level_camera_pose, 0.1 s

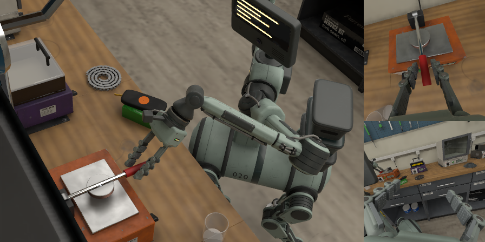R 294 1013 1740, -85 14 -50, -41 42 81, 116. L -9 1080 867, -54 77 -34, -53 0 85, 36. Camera 1237, 7 72 69, 99 -10 0
R573753685415514450459542581116 L498770467446577466447500585036

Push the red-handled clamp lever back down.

L499768468446577466447500585076
